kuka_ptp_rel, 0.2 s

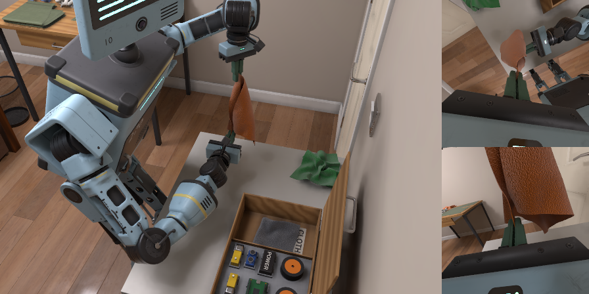R joints 61 21 -75 106 104 -15 -62, 355 157 143, 1 100 -3, 100 -1 0, 2. L joints 120 49 -63 125 113 -108 41, 361 198 356, 1 -9 -100, -65 -76 6, 2. Torso joints 436. Base. Camera 642 -878 1096, -22 69 -69, 96 29 -2

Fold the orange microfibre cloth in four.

R: GRIP(0.0)
L: GRIP(0.0)
